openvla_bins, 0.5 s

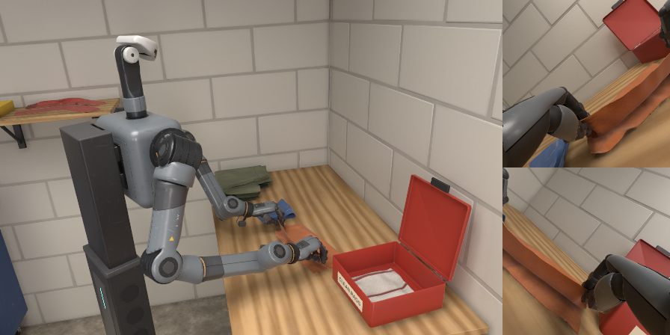R 227 309 1343, 52 63 58, 66 -73 20, 0, tips 13 44 122, 24 48 124, 6 51 126, -13 47 121. L 118 226 1569, 60 69 41, -77 63 5, 0, tips 13 -43 123, 24 -49 124, 6 -51 126, -13 -48 121. Base. Camera 844, -6 -93 -37

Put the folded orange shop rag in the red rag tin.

122 143 130 135 131 119 0 128 128 128 128 128 128 128 128 128 128 128 128 124 143 131 130 133 117 0 128 128 128 128 128 128 128 128 128 128 128 128 128 128 128
